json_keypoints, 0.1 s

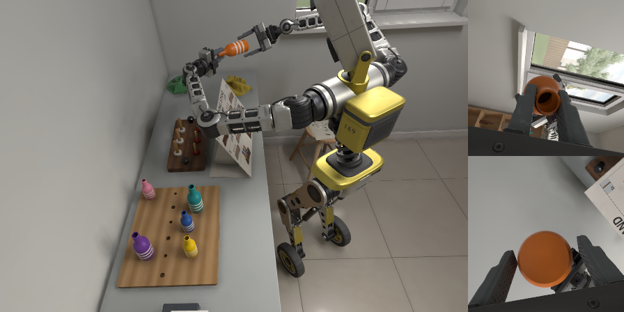R 584 101 409, 44 81 -38, -64 -1 -77, 72. L 583 220 411, 41 -91 0, 0 0 100, 24. Base. Camera -495 751 1003, 61 -32 -73, -51 -86 -5
{"right": {"points": [530.9, 3.4, 454.5, 613.8, 101.1, 444.1, 554.7, 100.4, 373.6]}, "left": {"points": [533.6, 329.0, 411.2, 582.8, 219.5, 433.1, 582.6, 219.5, 389.0]}, "base": [0.0, 0.0, 0.000]}

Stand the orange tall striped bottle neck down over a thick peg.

{"right": {"points": [530.4, 15.5, 454.4, 613.4, 113.1, 444.1, 554.3, 112.5, 373.5]}, "left": {"points": [533.5, 329.0, 411.1, 582.6, 219.6, 421.7, 582.5, 219.4, 401.4]}}
